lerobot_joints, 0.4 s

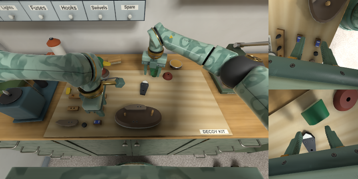R joints 80 15 -79 66 -143 110 28, 562 -95 66, 0 -1 -100, -23 -97 1, 57. L joints 88 39 -92 131 115 -107 37, 334 125 106, 0 -1 -100, -100 -2 0, 41. Torso joints 364. Base. Head 0 54. Camera 130 0 511, 59 0 -81, 0 -100 0
{"right_j1.pos": 79.6, "right_j2.pos": 15.0, "right_j3.pos": -78.7, "right_j4.pos": 66.4, "right_j5.pos": -143.0, "right_j6.pos": 109.9, "right_j7.pos": 27.6, "right_grip.pos": 52, "left_j1.pos": 87.8, "left_j2.pos": 39.0, "left_j3.pos": -92.2, "left_j4.pos": 130.6, "left_j5.pos": 114.5, "left_j6.pos": -106.9, "left_j7.pos": 36.8, "left_grip.pos": 37, "t1.pos": 363.8, "forward.pos": 0.0, "left.pos": 0.0, "turn_left.pos": 0.0, "pan.pos": 0.0, "tilt.pos": 53.9}

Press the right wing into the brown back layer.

{"right_j1.pos": 79.6, "right_j2.pos": 15.0, "right_j3.pos": -78.7, "right_j4.pos": 66.4, "right_j5.pos": -143.0, "right_j6.pos": 109.9, "right_j7.pos": 27.6, "right_grip.pos": 52, "left_j1.pos": 84.5, "left_j2.pos": 59.9, "left_j3.pos": -91.1, "left_j4.pos": 138.8, "left_j5.pos": 111.4, "left_j6.pos": -105.5, "left_j7.pos": 23.2, "left_grip.pos": 37, "t1.pos": 363.8, "forward.pos": -0.1, "left.pos": -0.2, "turn_left.pos": 0.0, "pan.pos": 0.1, "tilt.pos": 54.0}
